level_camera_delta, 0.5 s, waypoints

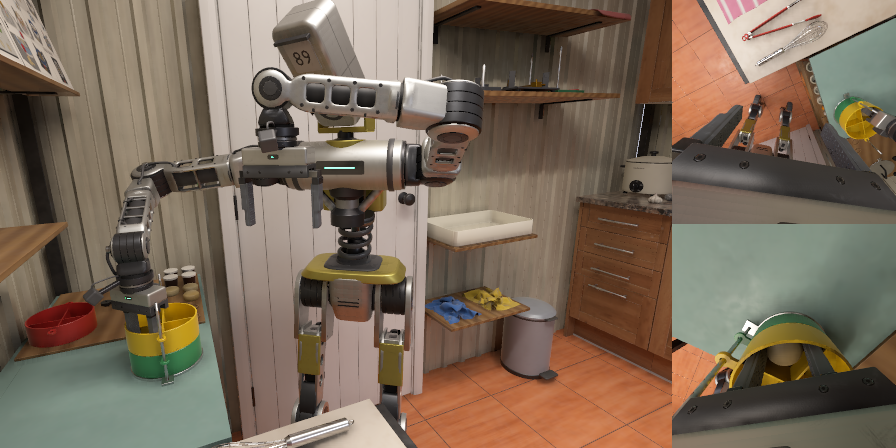R -424 422 731, 1 100 0, -93 1 37, 49. L -95 139 622, 0 100 0, -97 0 24, 110. Base. Camera 503, -1 23 97, 100 3 0

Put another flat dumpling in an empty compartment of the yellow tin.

R496425529501500501507 L500500500 B500500500
